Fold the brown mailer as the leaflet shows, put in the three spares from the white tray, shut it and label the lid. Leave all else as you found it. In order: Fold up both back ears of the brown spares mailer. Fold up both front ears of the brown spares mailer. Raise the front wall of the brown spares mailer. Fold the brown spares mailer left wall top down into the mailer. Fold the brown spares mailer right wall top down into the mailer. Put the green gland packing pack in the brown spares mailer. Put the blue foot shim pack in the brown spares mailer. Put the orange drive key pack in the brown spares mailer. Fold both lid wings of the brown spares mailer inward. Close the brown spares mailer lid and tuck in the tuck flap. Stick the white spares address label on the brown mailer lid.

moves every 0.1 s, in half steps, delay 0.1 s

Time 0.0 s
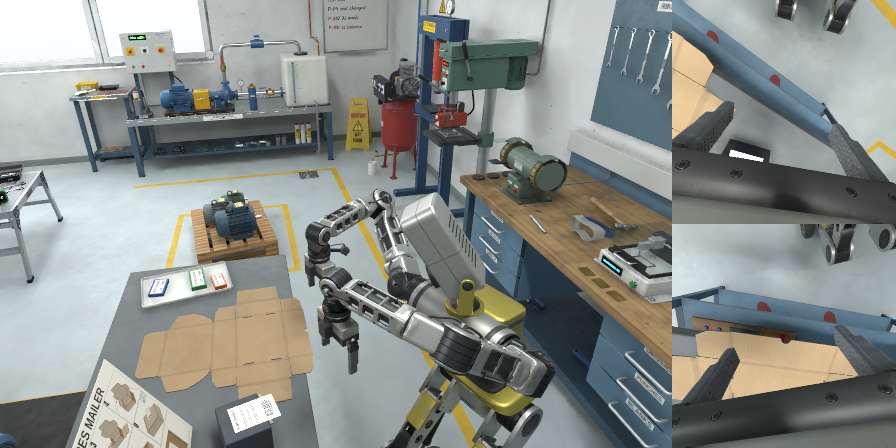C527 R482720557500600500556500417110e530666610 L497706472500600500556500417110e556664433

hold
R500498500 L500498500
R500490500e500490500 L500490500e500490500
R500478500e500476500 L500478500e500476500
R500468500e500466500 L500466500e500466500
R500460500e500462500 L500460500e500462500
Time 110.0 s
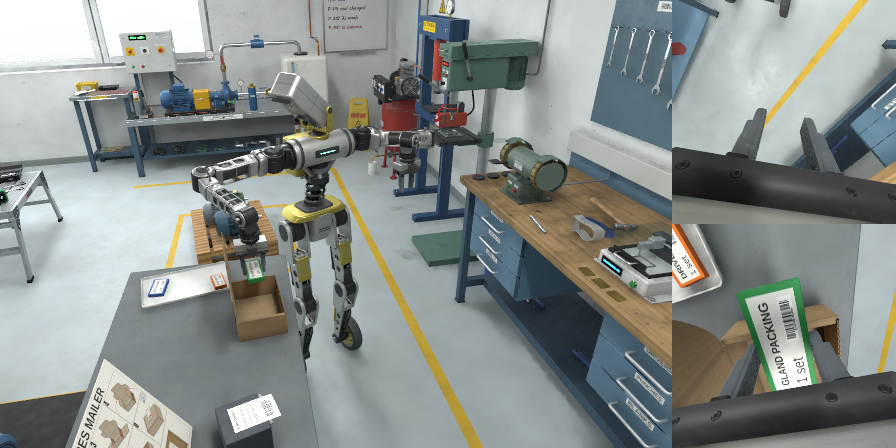C527 R421724595500600500595500530055e374657649 L566697710500600500581500558040e594661773

R524498397498504501500
R521498404e578506444
R513498442e548502470
R501498479497500500500e514502492
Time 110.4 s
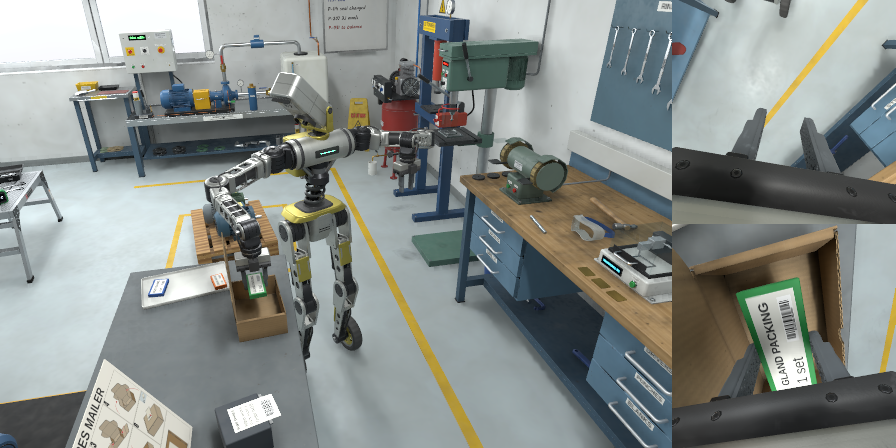C527 R426725574500600501596500528055e390661635 L566697710500600500581500558040e594661773

Re497500502
hold
hold
hold
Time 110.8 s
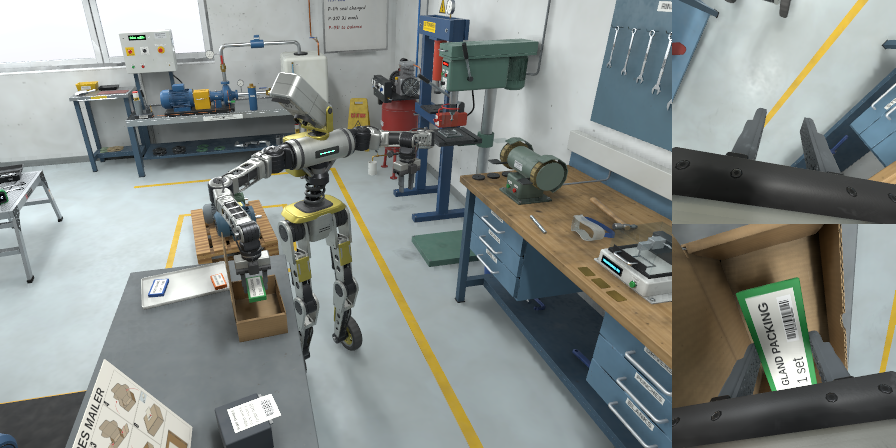C527 R427725572500600500596500528055e392661634 L566697710500600500581500558040e594661773

R500498500
R500520500
R502562499
R500592500
R499598498
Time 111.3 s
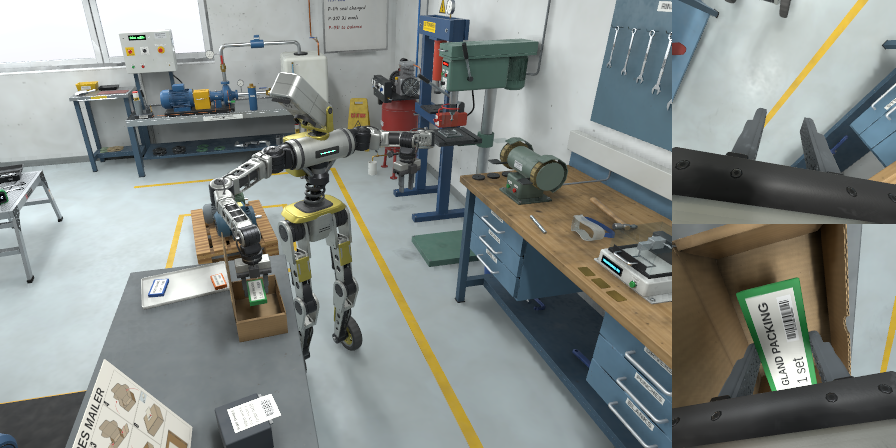C527 R427731571500600500596500528055e393663634 L566697710500600500581500558040e594661773

R500582500
R500556500
R500528500
R500510500
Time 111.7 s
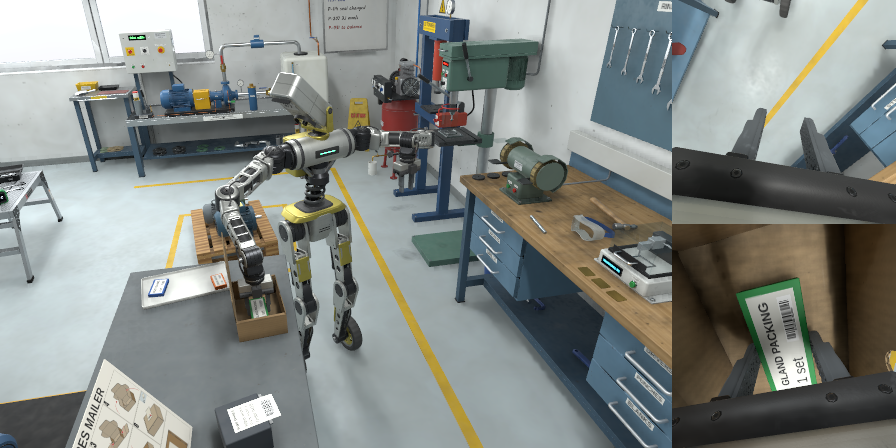C527 R427748571500600500596500528055e397669633 L566697710500600500581500558040e594661773

hold
hold
R500502500500500500514
hold
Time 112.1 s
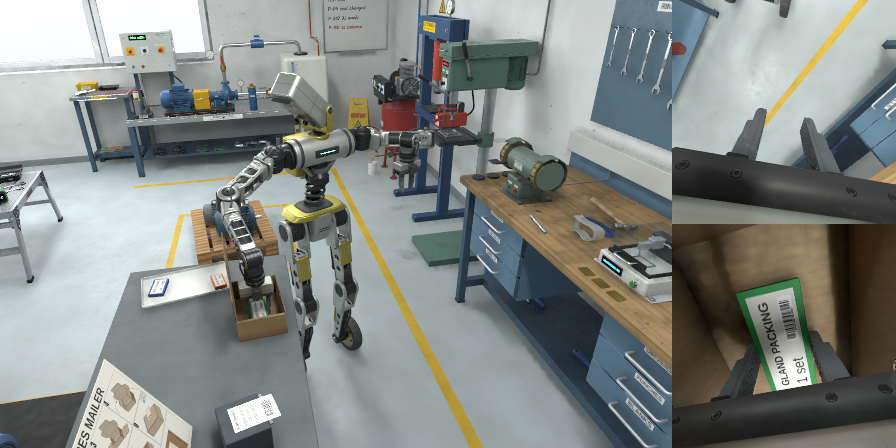C527 R427749571500600500596500528055e398670632 L566697710500600500581500558040e594661773

hold
hold
R498492501
R500454500
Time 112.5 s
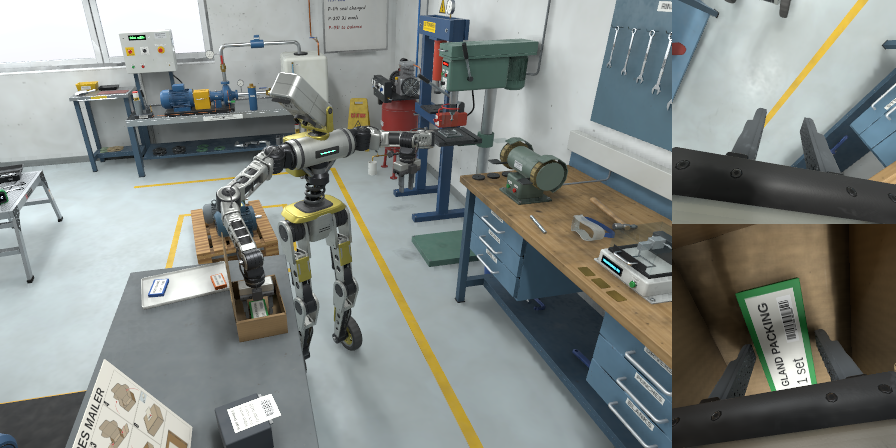C527 R427749571500600500596500528069e398670632 L566697710500600500581500558040e594661773

R500412500500500500497e477460506
R501394507
R500402520
R502434554500502500500
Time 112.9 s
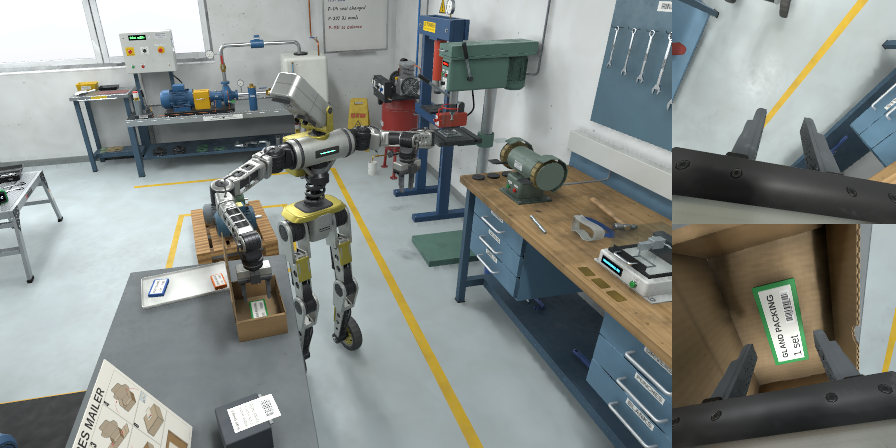C527 R427731573500600500596500528066e393663634 L566697710500600500581500558040e594661773

R502468587
R503488604502504499500
R504498609
R505502610503502500500
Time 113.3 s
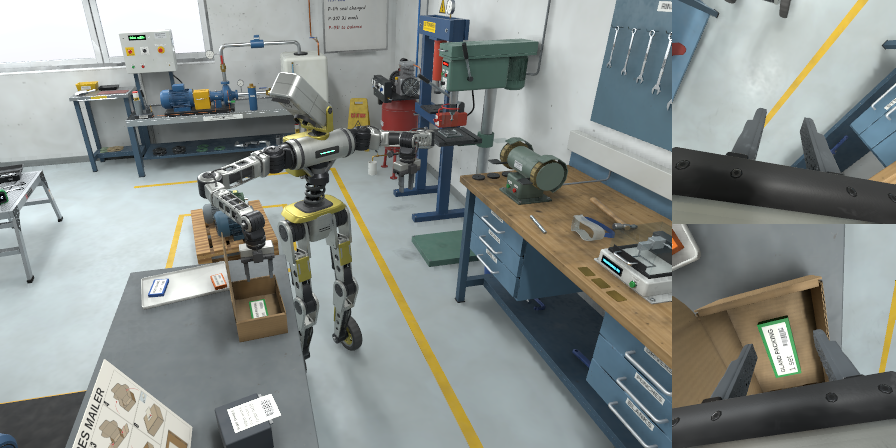C527 R427724591500600499597500526066e381659642 L566697710500600500581500558040e594661773

R504502612503504500500
R498502611
R487502607502504499500
R463504592502504499500e453482570
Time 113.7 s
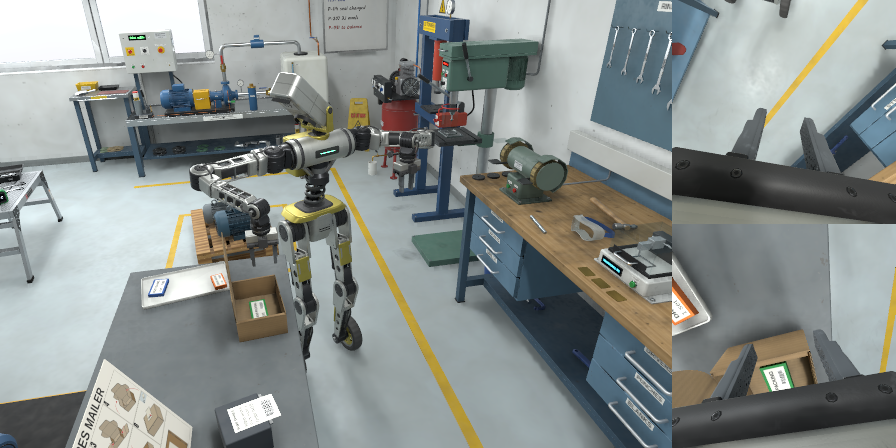C527 R428724615500600499597500524066e370656653 L566697710500600500581500558040e594661773

R437502575502504499500e453482585
R414502542502504499500e456480593
R398502516503504500500
R392502498503504500500
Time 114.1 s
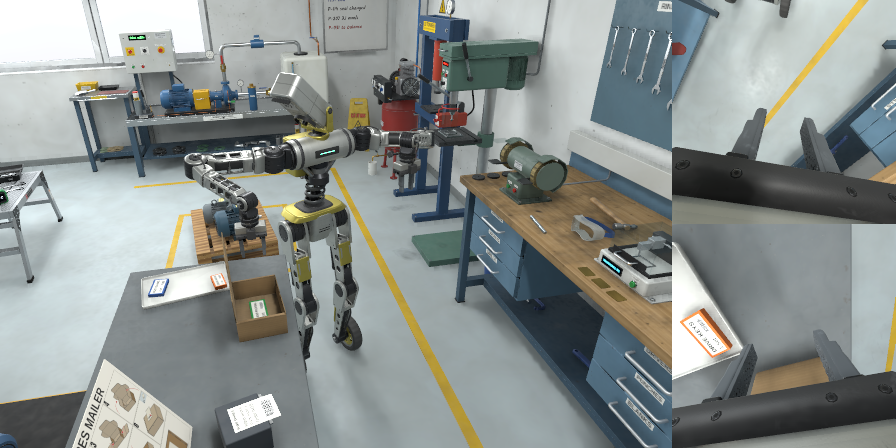C527 R413724628500600499598500521066e361651671 L566697710500600500581500558040e594661773

R392500488500504500500
R392500486e490492551
R392500486500502500500e492500542
R394500484500504500500
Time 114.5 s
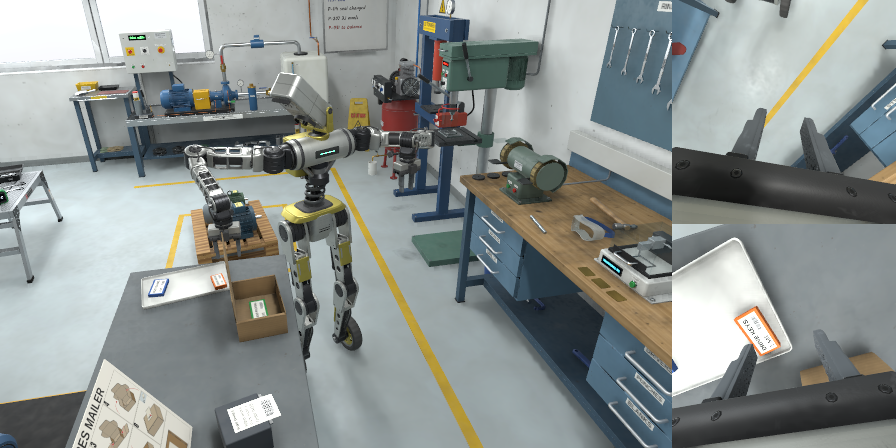C527 R389724626501600500598499519066e357648685 L566697710500600500581500558040e594662773

R392500486
R392500486500504503500
R393500487
R395500486e499512498
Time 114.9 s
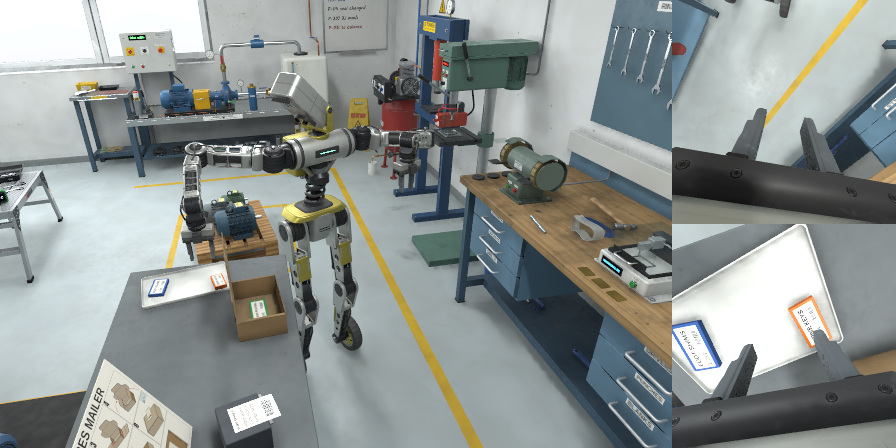C527 R366724623500600500599500516066e356647691 L566697710500600500581500558040e594661773

R394500484500504500500
R394500484
R392500486500504503500
R392500486
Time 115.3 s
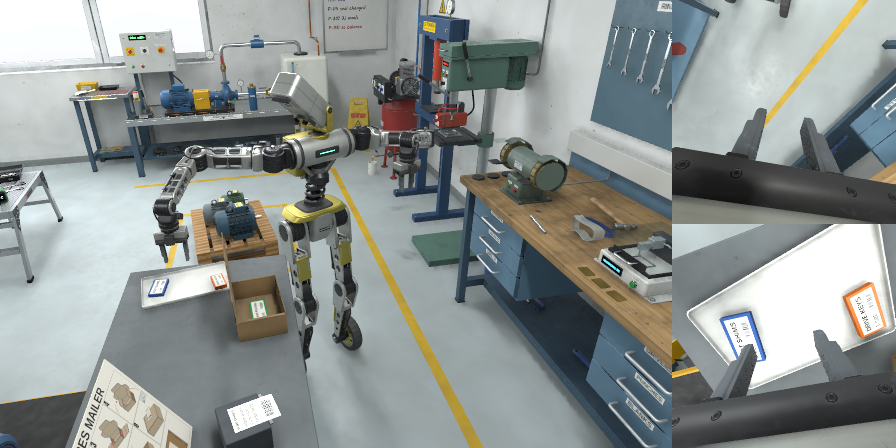C527 R342724620501600500599499513066e356649688 L566697710500600500581500558040e594661773

R400500487498502501500
R440500491
hold
hold
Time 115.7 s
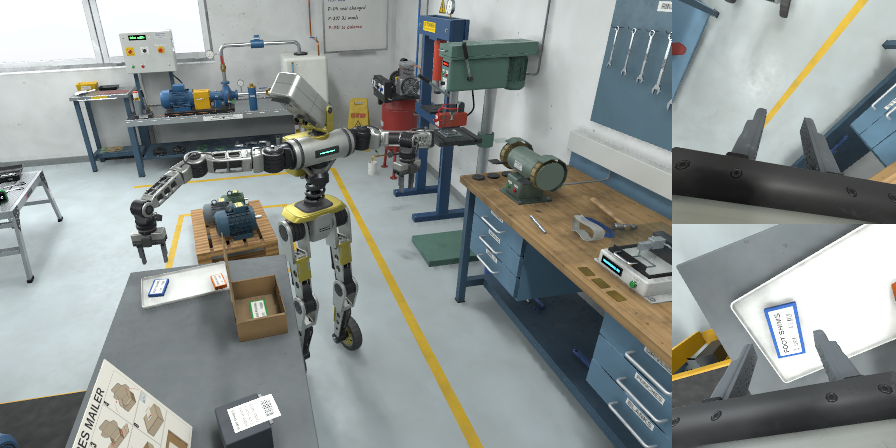C527 R325725618501600500599499512066e357653681 L566697709500600500581500558040e594661773

hold
R499500498
hold
R501522489
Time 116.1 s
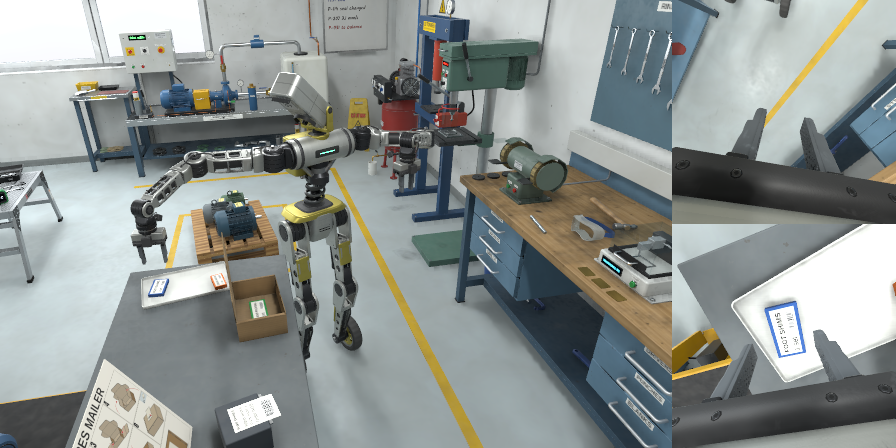C527 R325724618500600500599500512066e358652681 L566697710500600500581500558040e594661773

R503562472
R506586465
R503582472
R502572483500500500500
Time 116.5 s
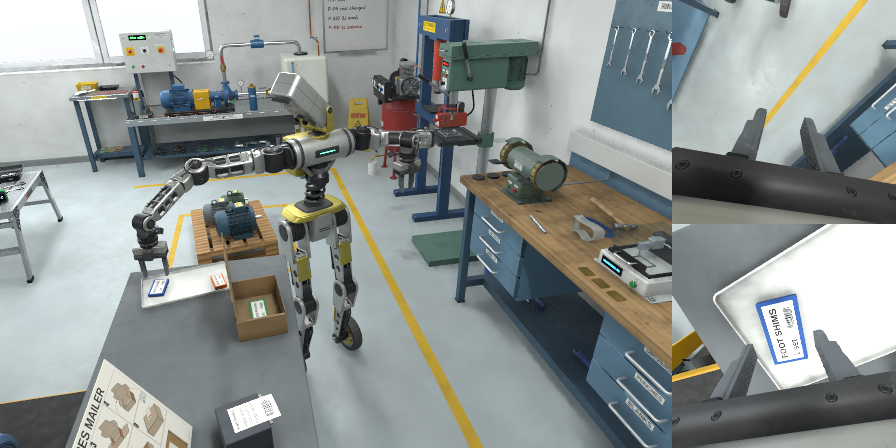C527 R326738613500600500599500512066e360657673 L566697709500600500581500558040e594661773

R501556492
R498538497e517508466
R497520500501500502500
hold
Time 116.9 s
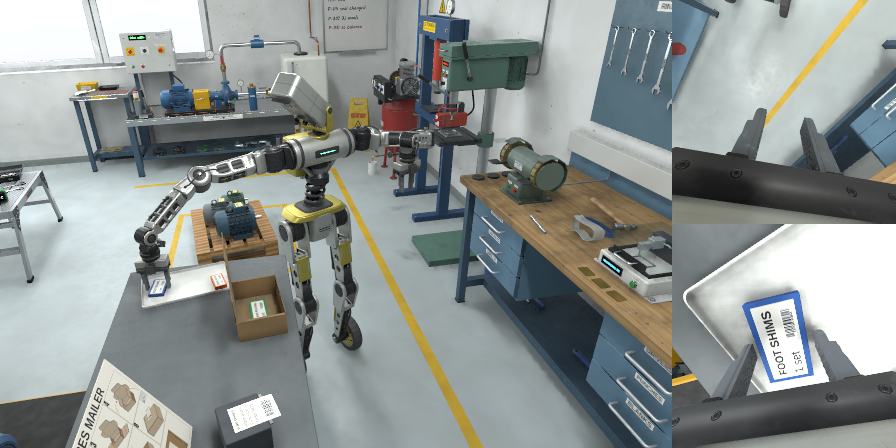C527 R326749611500600500599500512066e364661663 L566697710500600500581500558040e594661773

hold
R498500501500500500492
hold
R500500500500500500492
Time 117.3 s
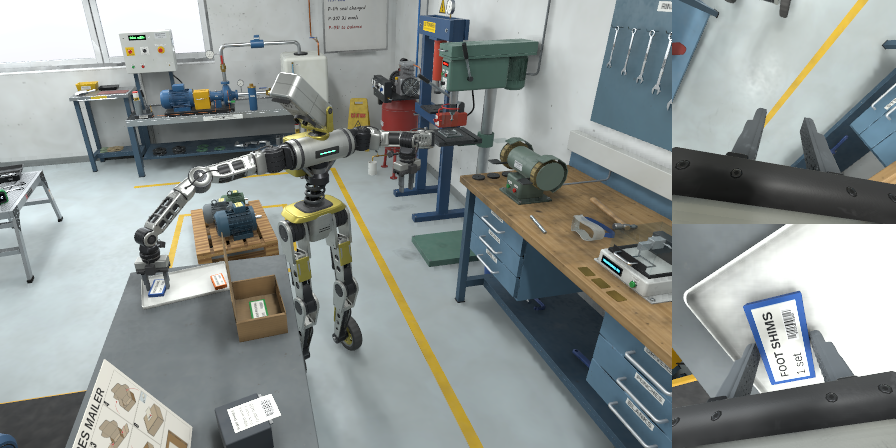C527 R326749611500600500599500512058e365661662 L566697710500600500581500558040e594661773

hold
R501500502500500500492
hold
R500500500
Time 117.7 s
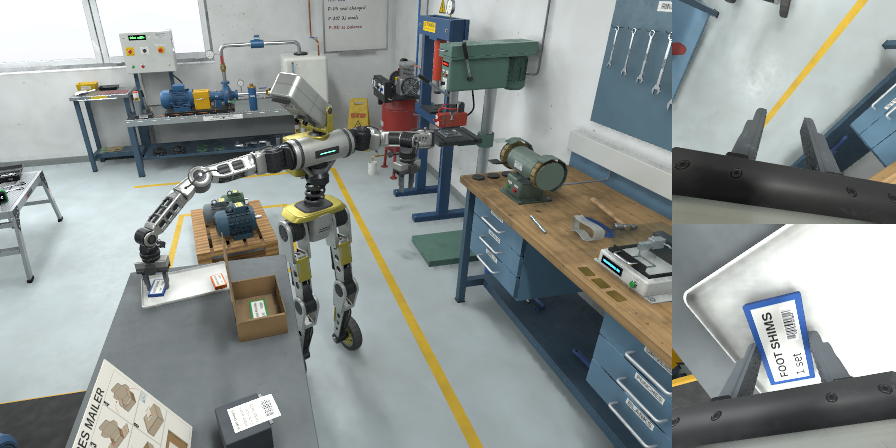C527 R326749611500600500599500512055e365661662 L566697710500600500581500558040e594661773

hold
hold
R501478502
R500452500
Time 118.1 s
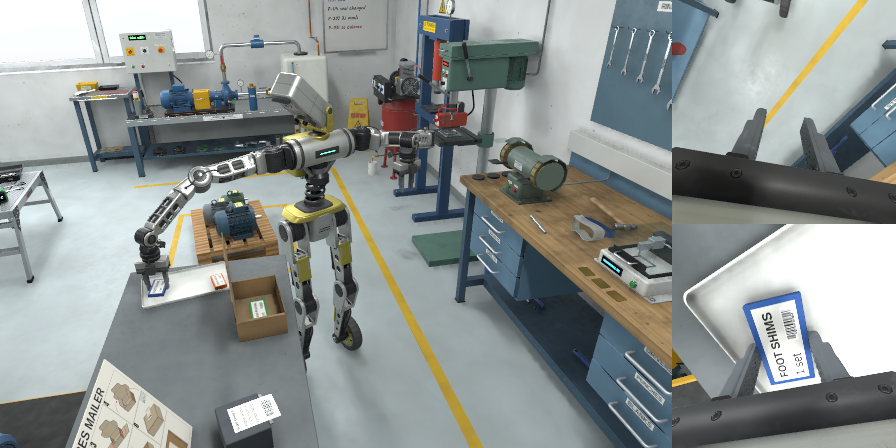C527 R326749611500600500599500512055e365661662 L566697710500600500581500558040e594661773

R498436501
R508428501
R520416502
R542422508
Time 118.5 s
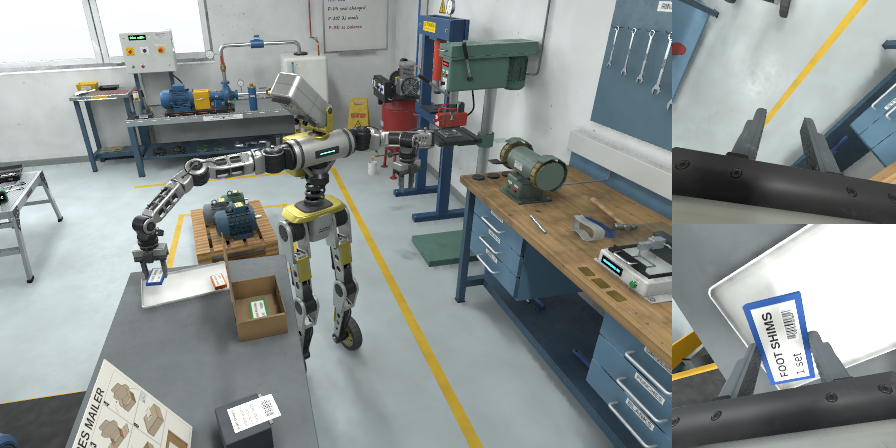C527 R327734611500600500599500512055e361656669 L566697709500600500581500558040e594661773

R572448514499498498500
R595476517499496498500e485482550
R603492518e491486540
R606498518502496499500e495488529
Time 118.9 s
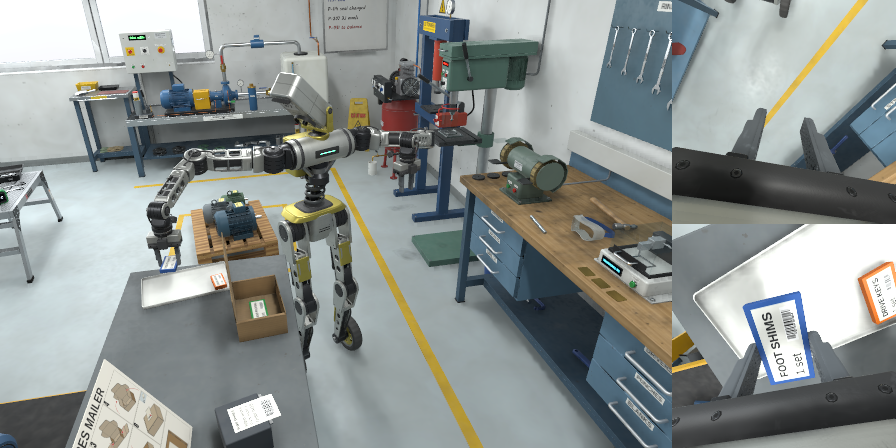C527 R343724614499600500599501514055e358650681 L566697710500600500581500558040e594661773

R606500521e498492520
R606500521500498497500
R606502521500498497500
R606500521500496497500
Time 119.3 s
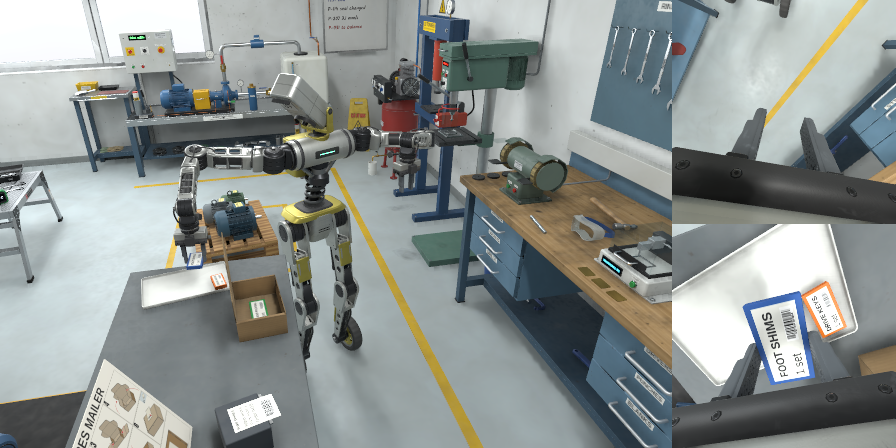C527 R366724619499600500599501516055e357648687 L566697710500600500581500558040e594662773

R606500521
R604500520502496499500e502504480
R603500521e503508475
R603500521499498498500e508510465
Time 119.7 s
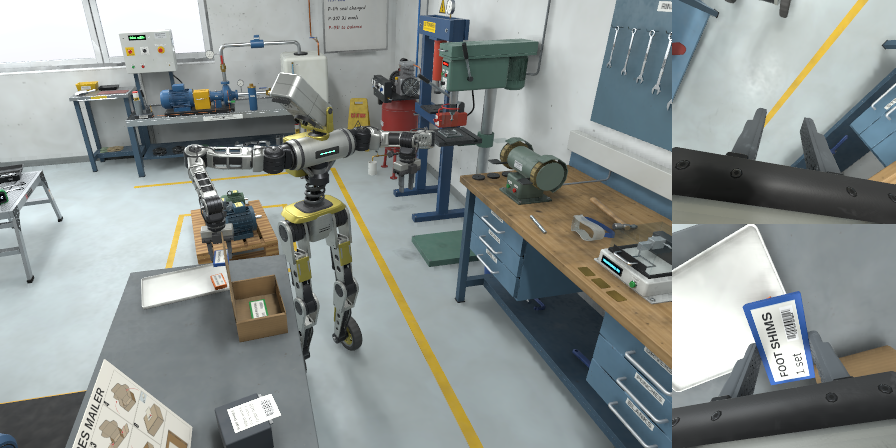C527 R389724623500600500598500519055e357647684 L566697710500600500581500558040e594662773

R603500521500496500500e511512456
R605500514
R604500502502496499500
R594500480500496497500
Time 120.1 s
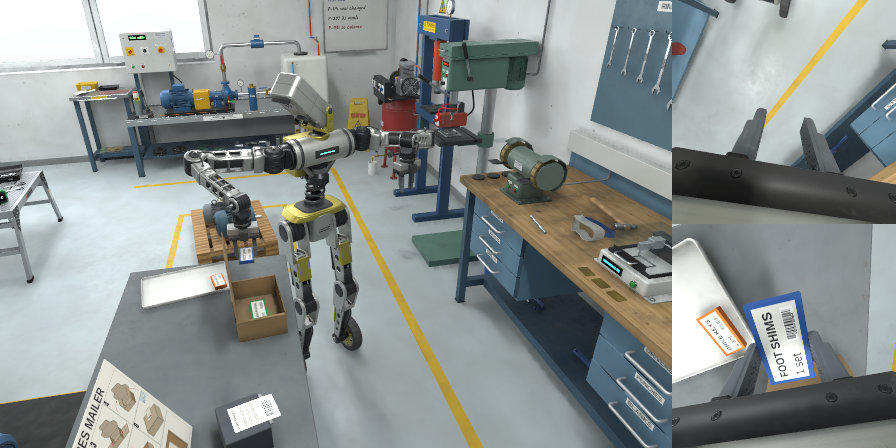C527 R412725626499600500598501521055e360649674 L566697710500600500581500558040e594662773

R576498448499496498500
R554498420500496500500
R529500404500496500500
R511500397
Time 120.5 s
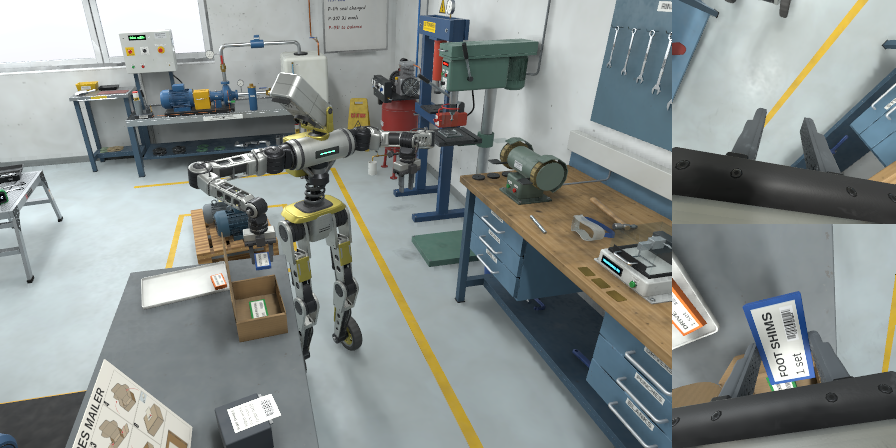C527 R426725613500600501597500524055e368655657 L566697710500600500581500558040e594662773

R502498396499498498500
R500498393497496500500
R499500392498496501500
R498498394498496501500e562510446
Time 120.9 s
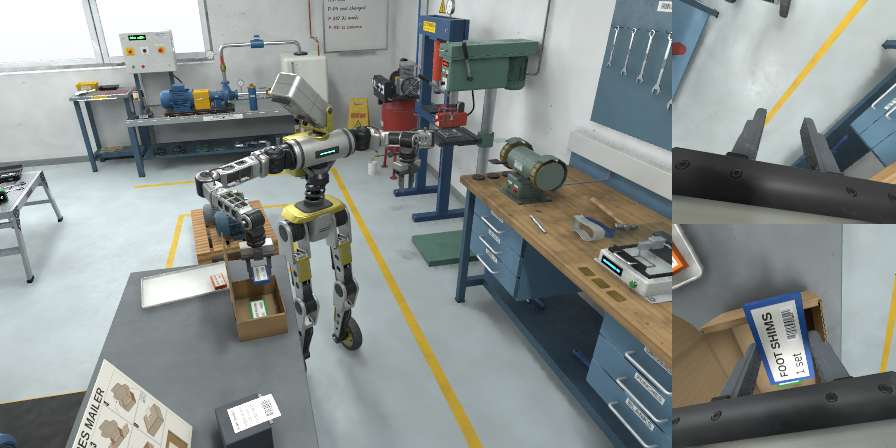C527 R427725590500600501597500526055e378659645 L566697710500600500581500558040e594662773

R498498394
R499496417497498500500
R498500461
R495498491
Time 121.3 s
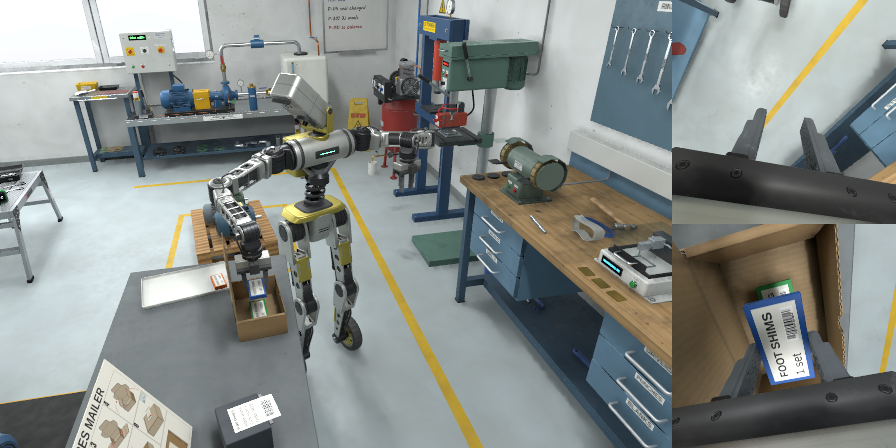C527 R427725571500600501596499528055e392661634 L566697709500600500581500558040e594662773

hold
hold
R499534498
R500568500
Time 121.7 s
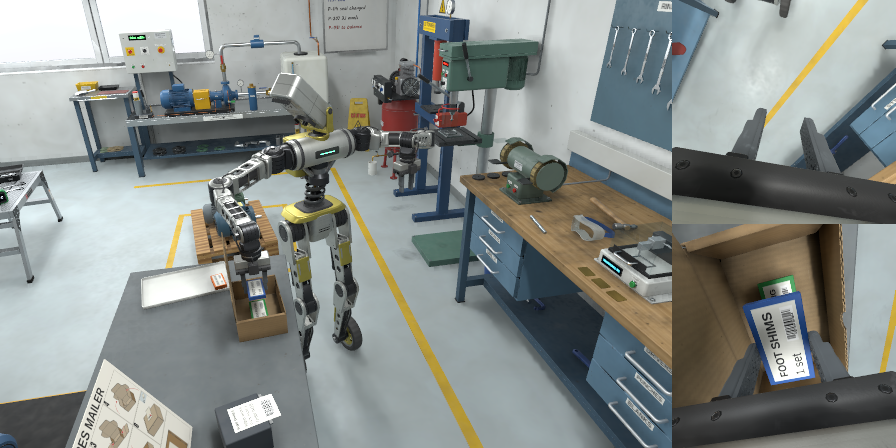C527 R426725571500600500596500528055e392661634 L566697710500600500581500558040e594662773

R500582500
R500576500
R500558500
R500538500
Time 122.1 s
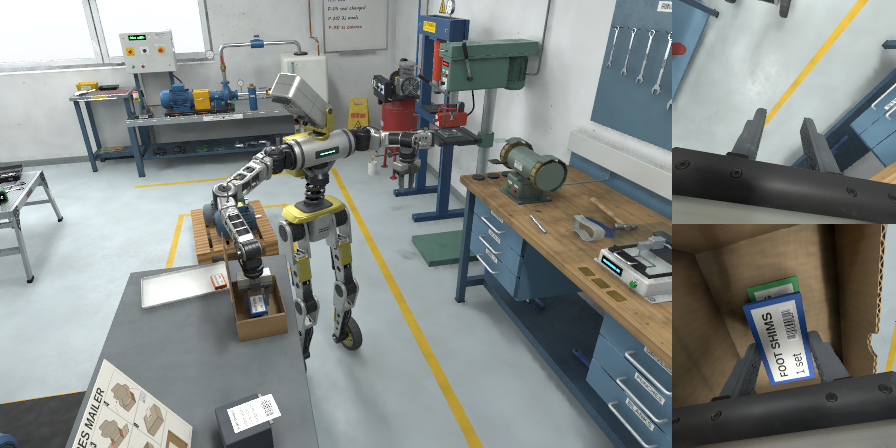C527 R426742571500600500596500528055e395667633 L566697710500600500581500558040e594662773

R500518500
hold
hold
R498506501500500500513
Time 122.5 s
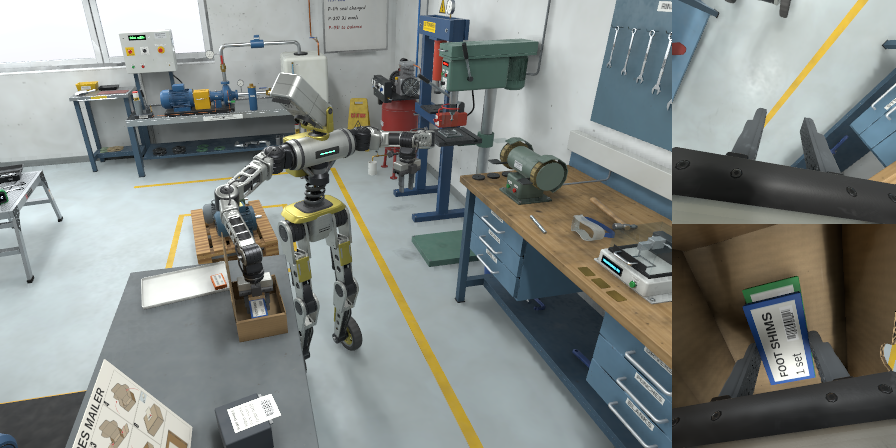C527 R427745571500600500596500528055e396669633 L566697710500600500581500558040e594662773

hold
hold
hold
R500492500
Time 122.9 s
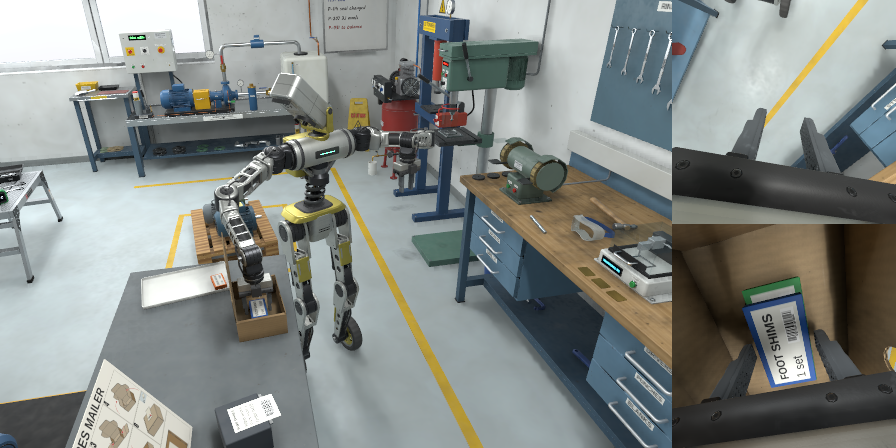C527 R426746571500600500596500528068e396669633 L566697710500600500581500558040e594662773

R500456500
R501416502500500500492
R501402517
R500416538500498500496
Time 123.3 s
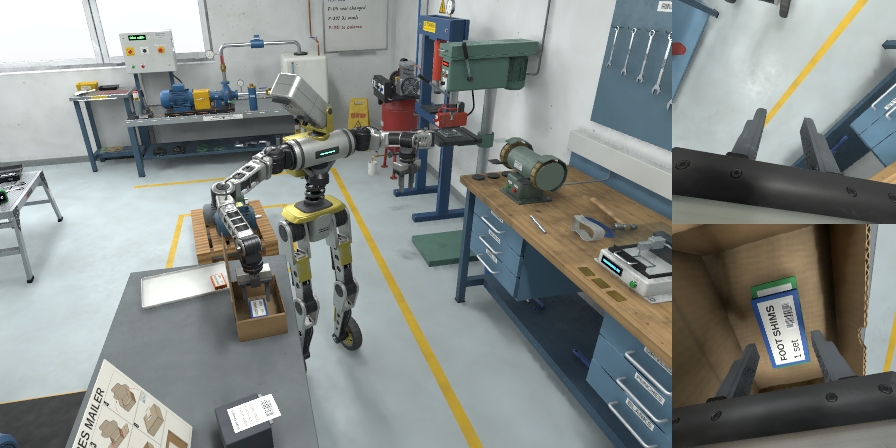C527 R427734572500600500596500528060e394666634 L566697710500600500581500558040e594662773

R501450566500496500500
R500480591501496502500
R502496606503496500500
R502500606502494499500
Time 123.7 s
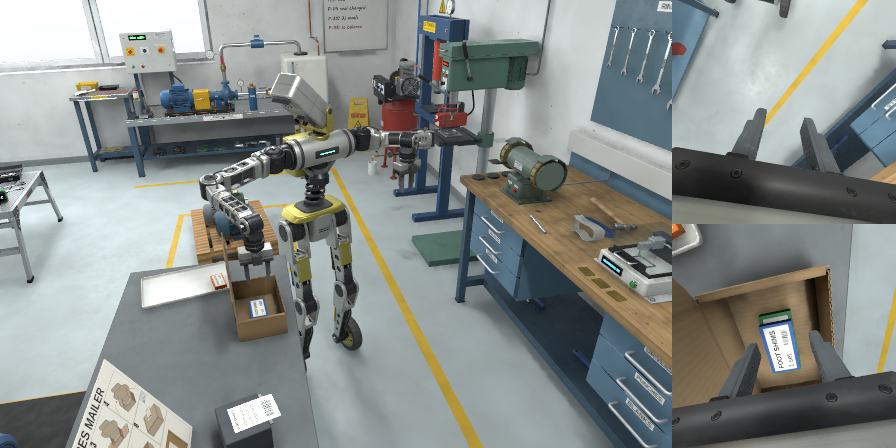C527 R427724588499600500595501530057e382660641 L566697710500600500581500558040e594662773

R499502605502494499500
R493502605502494499500
R475502601503494500500
R455502591503494500500
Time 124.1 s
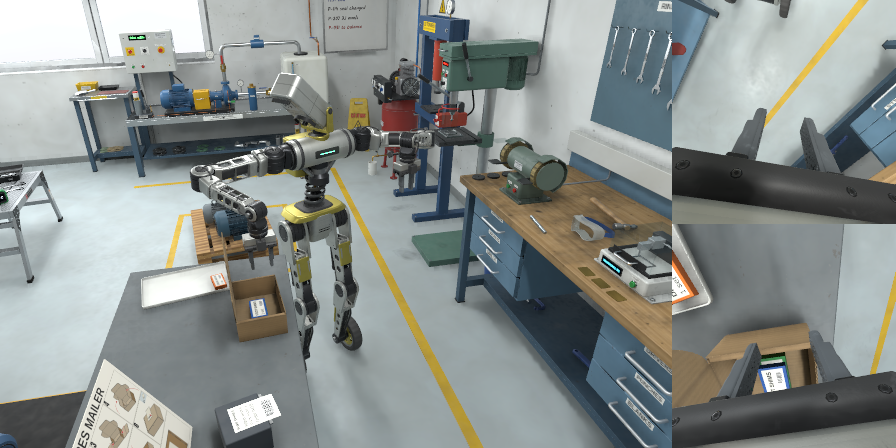C527 R426724610500600499594500535057e371656652 L566697710500600500581500558040e594662773

R430502570502494499500e451476584
R413502548502494499500e455478591
R404502530502496499500e467478584
R398502519503496500500e475478578
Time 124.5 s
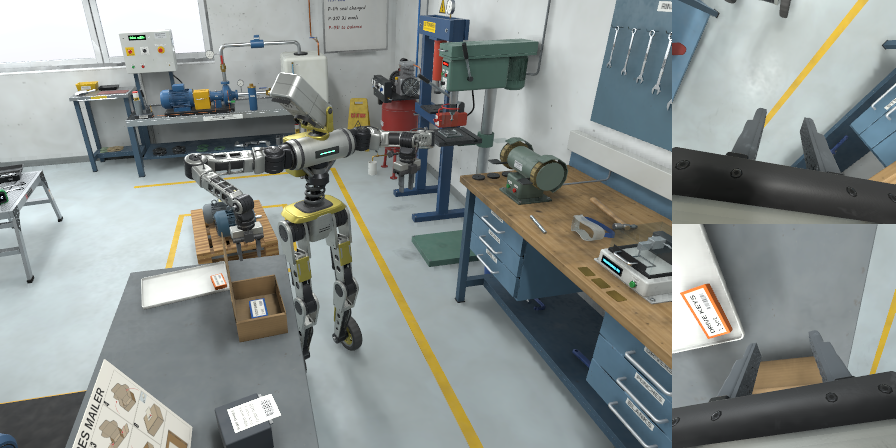C527 R410724624500600500592500539057e361651670 L566697710500600500581500558040e594661773

R395500512501494502500
R395500509500494500500
R396500510500496500500
R403500510500496500500
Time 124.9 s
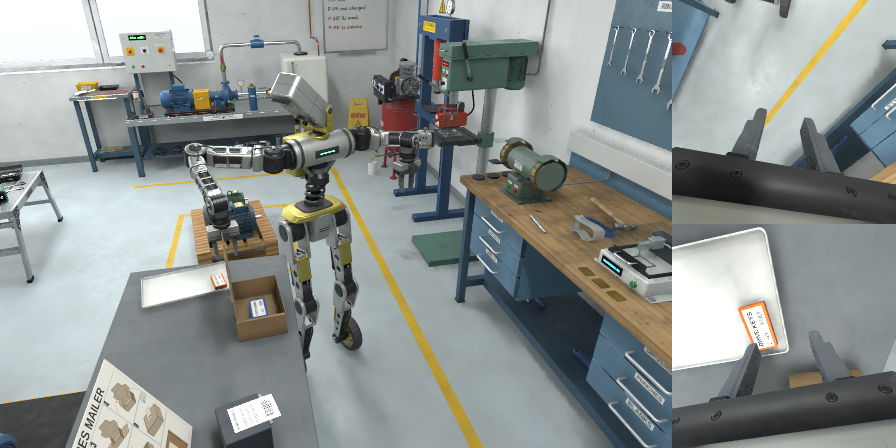C527 R387725627500600500591499542057e357646686 L566697710500600500581500558040e594662773

R440500504
R478500502
hold
hold
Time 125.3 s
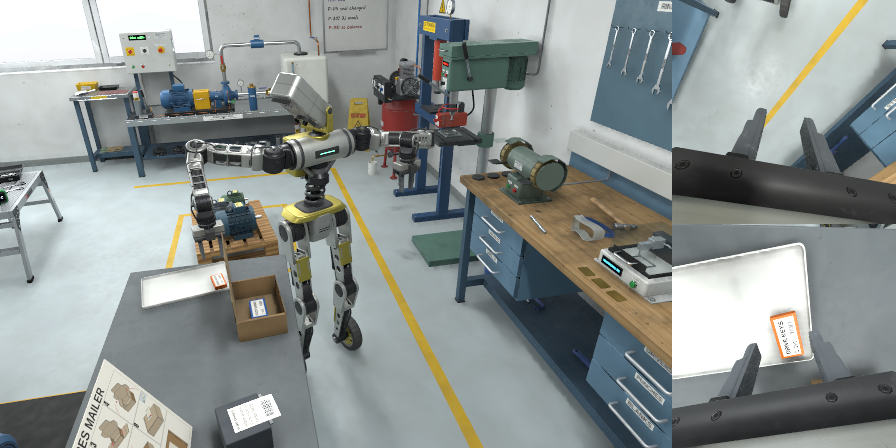C527 R377725628501600500590499543057e356644692 L566697710500600500581500558040e594661773

hold
hold
R502500499
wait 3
R511540479500498500496e501518466
